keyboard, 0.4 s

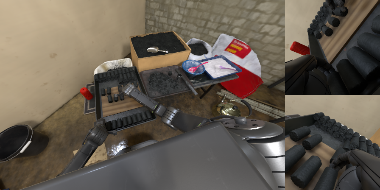R -166 639 416, -25 96 -8, -32 0 95, 59, tips 13 3 105, 21 75 106, 5 75 105, -9 33 56, -18 33 50. L -259 649 170, -20 98 -6, 29 0 -96, 62, tips 13 -1 105, 20 -76 106, 6 -76 105, -8 -35 47, -18 -35 43. Base. Camera 682, 0 84 55, 100 0 0

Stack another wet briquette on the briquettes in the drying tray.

R> d2 r22 s6 x16 thumb 0 8 0 index -1 -6 0 middle 0 -6 0 ring 0 0 -3 little 0 0 -3 L> a2 r23 w2 l1 z12 thumb 0 4 0 index 0 -7 0 middle 0 -6 0 ring 0 1 5 little 0 1 3
